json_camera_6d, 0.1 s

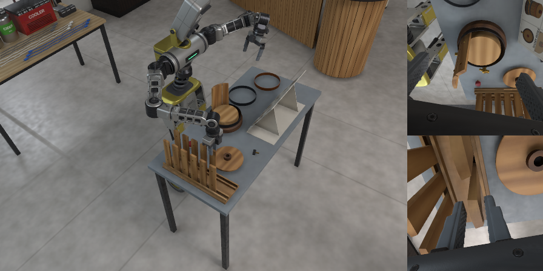R 46 78 1702, 1 72 69, 60 -56 58, 24. L 279 -477 1962, -23 79 57, 54 59 -60, 110. Base. Camera 1499, -6 -68 -73
{"right": {"position": [0.046, 0.078, 1.702], "rotation": [-0.803, -0.403, 0.440, 0.596, -0.560, 0.575], "gripper": 0.024}, "left": {"position": [0.279, -0.477, 1.962], "rotation": [0.807, -0.169, 0.566, 0.543, 0.590, -0.597], "gripper": 0.110}, "base": [0.000, 0.000, 0.000]}

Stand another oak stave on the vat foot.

{"right": {"position": [0.047, 0.083, 1.707], "rotation": [-0.803, -0.403, 0.440, 0.596, -0.560, 0.575], "gripper": 0.000}, "left": {"position": [0.279, -0.477, 1.962], "rotation": [0.807, -0.169, 0.566, 0.543, 0.589, -0.599], "gripper": 0.110}, "base": [0.000, 0.000, 0.000]}
